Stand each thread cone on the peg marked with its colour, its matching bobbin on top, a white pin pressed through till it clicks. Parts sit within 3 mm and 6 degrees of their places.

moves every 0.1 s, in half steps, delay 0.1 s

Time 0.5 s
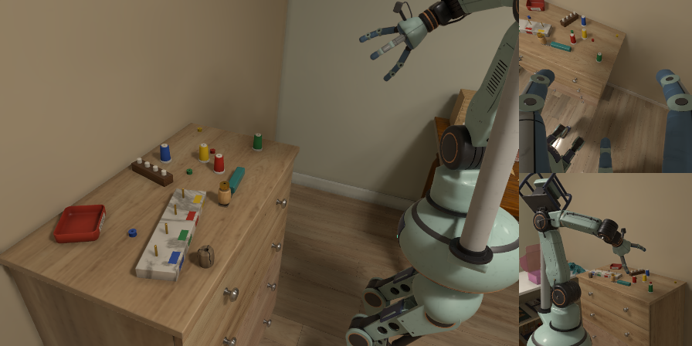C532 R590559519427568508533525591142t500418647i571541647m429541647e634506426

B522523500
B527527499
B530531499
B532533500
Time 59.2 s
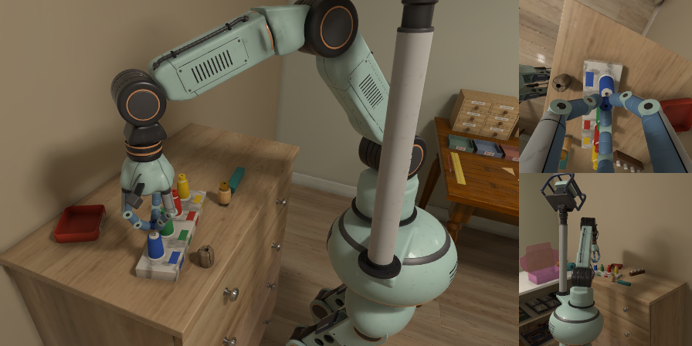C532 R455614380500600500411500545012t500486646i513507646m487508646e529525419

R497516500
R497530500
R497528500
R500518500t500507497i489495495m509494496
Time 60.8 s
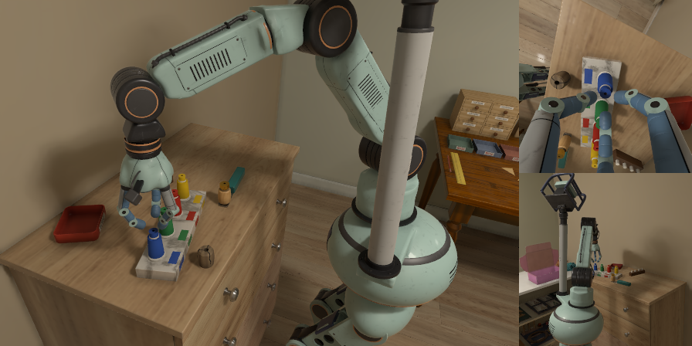C532 R454612383500600500410500544027t500478646i519511646m481511646e529525421

R480498600500496500500t500499500i499500500m499500500
R480510600t500504499i496497498m504497498
R480514600500496500500t500507497i492495496m508495496
R480516600t500510496i488493494m512493494
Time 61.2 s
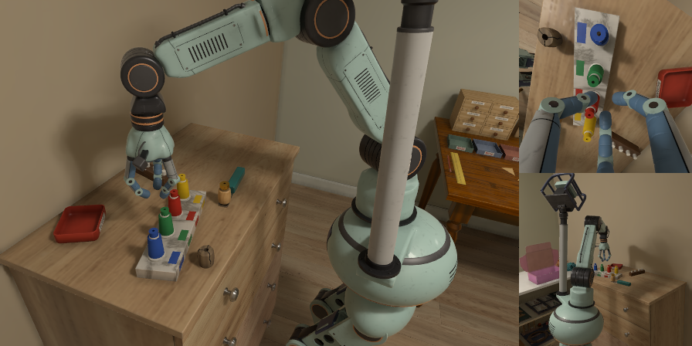C532 R450611405500600500409500542024t500479646i517510646m483510645e530522430

R482518602501496502500t500497501i503502502m496503502
R482520599t500498502i502501502m498502503
R482520599503496500500t500494504i509505505m492505505
R482524599i505503502
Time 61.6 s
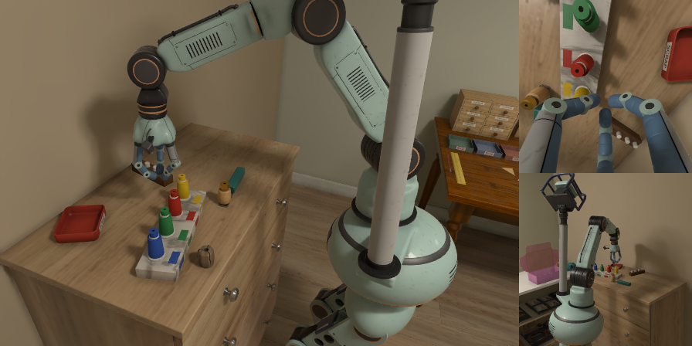C532 R445615430500600499408500539016t500482645i513507645m486508645e527524440

R481528597500498500500t500498501
R479534596500496500500
R482538589
R487540564501498502500
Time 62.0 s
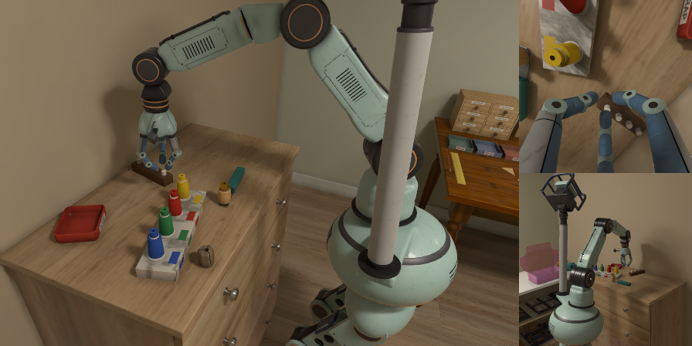C532 R441622451500600499407501537024t500480647i518510646m483510647e522529449

R493534536501498502500
R498520514
hold
hold
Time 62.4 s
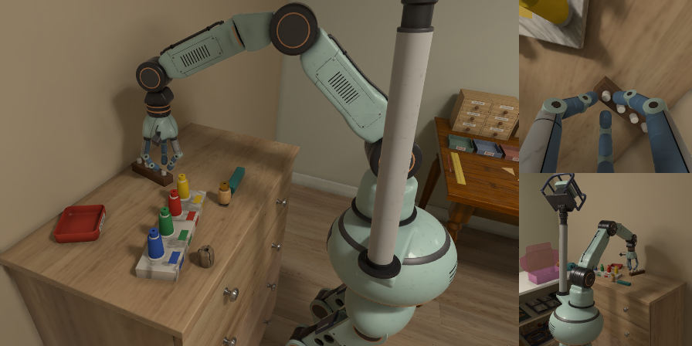C532 R439628458500600499407500536024t500480647i518510646m483510647e520531451

hold
R500512500
R498524501t500501500i499500500
R498524501t500507497i492496496m508495496
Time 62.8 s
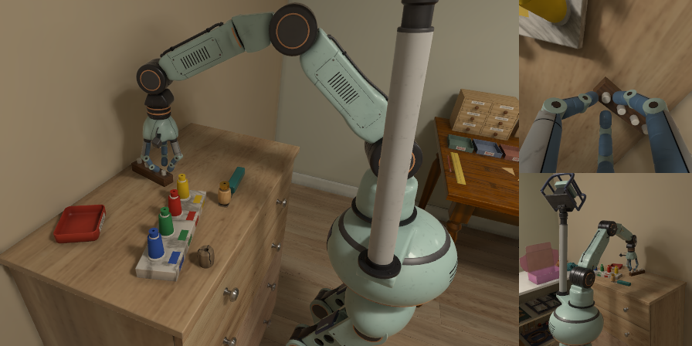C532 R439630458500600500407500536024t500480647i518510646m483510647e520532451

R498518501t500505500i496498500m504498500
R500512500t500504501m503498501
Rt500502501i500500502m501499502
Rt500504501i497498501m503498501
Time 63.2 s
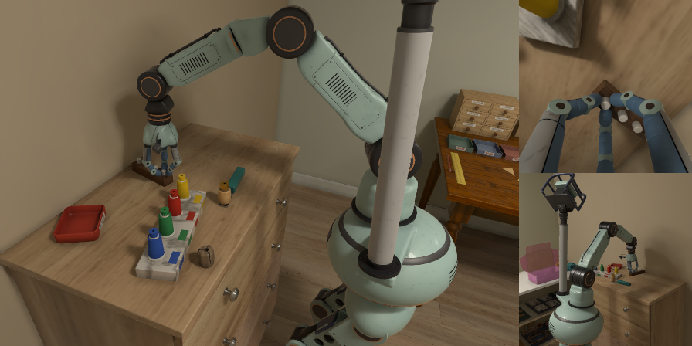C532 R439633458500600500407500536014t500486647i514508646m487508647e518533451

Rt500505500m505497500
Rt500505500i496497500
R499504498t500503499i497498499m503498499
R499500498t500512494i485491491m515491491
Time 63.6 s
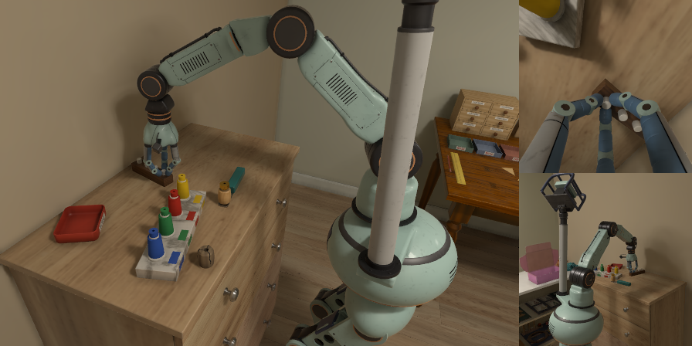C532 R439633459499600500407500536010t500488648i512507648m489507648e519533451

R500476500t500521486i474485480m526485480
R503444498t500527482i468481473m532482473
R511418488t500525483i469482474
R520408474
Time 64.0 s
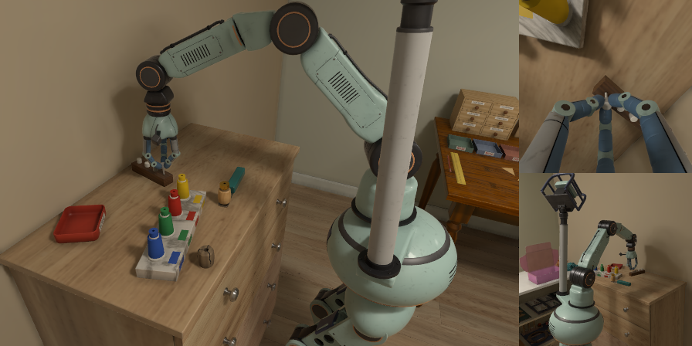C532 R440625458499600500407500536006t500490646i511506646m490506647e521531451

R535424451
R551446429
R559462417
R560476419
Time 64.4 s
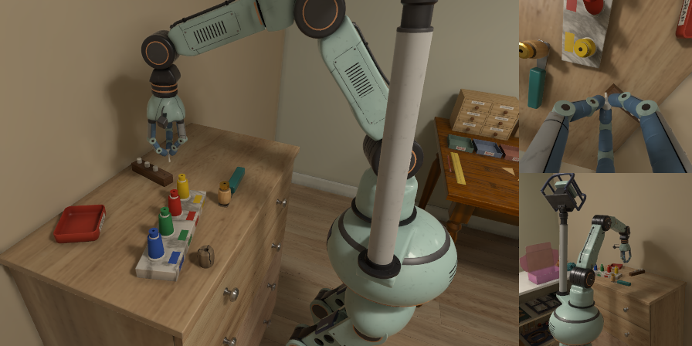C532 R448609446499600500407499536006t500491646i511506646m490506647e531521446

R550488432
R536494448
R519498472
hold
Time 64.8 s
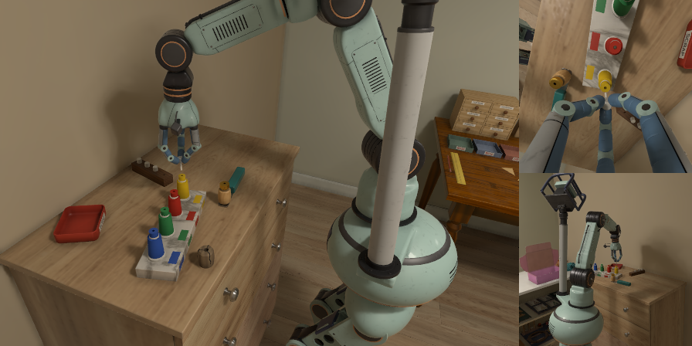C532 R458607432499600500407499536006t500491646i511506646m490506647e541515441

hold
hold
R500508500502500503500t500523485i468483474
R500516500503500507500
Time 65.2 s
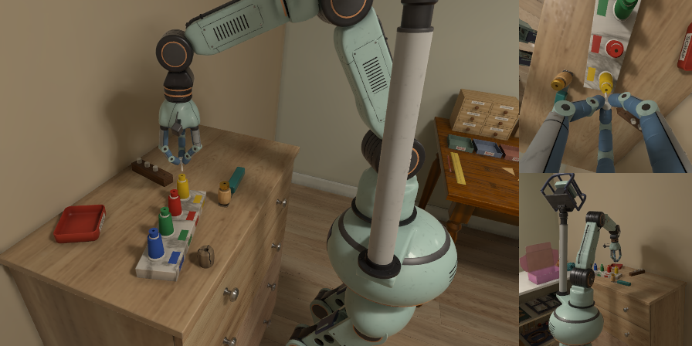C532 R458607432498600501407498536006t500491646i511506646m490506647e541514441

R502518499502500506500
R501518502
R498518501501500502500
R500520500
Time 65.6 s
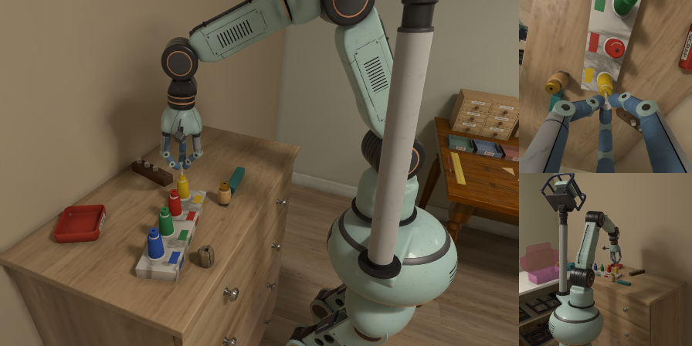C532 R459611432496600502407495536006t500491646i511507646m490506647e542514441

R502518499
R500520500
R498522501
R500522500
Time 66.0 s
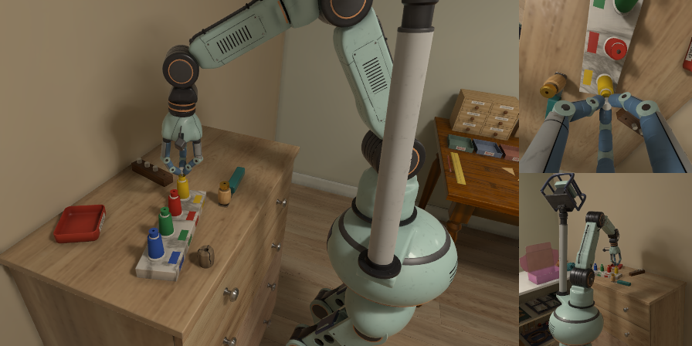C532 R459614432495600502407495536006t500491646i511507646m490506646e540515441

R500526500
R500530500
Rt500524484i470482475m530482474
hold
